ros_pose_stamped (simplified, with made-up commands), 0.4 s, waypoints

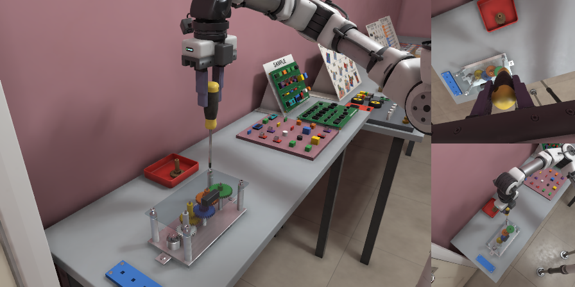R 551 324 1058, 2 0 -100, 24 -97 1, 33. Base. Camera 12 692 1275, 73 -52 -44, -58 -82 1
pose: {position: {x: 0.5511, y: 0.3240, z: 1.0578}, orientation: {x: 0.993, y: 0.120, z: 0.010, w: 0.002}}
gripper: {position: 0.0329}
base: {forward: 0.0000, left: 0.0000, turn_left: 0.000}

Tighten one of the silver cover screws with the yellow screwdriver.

pose: {position: {x: 0.5511, y: 0.3239, z: 1.0578}, orientation: {x: 0.957, y: 0.291, z: 0.010, w: 0.000}}
gripper: {position: 0.0236}
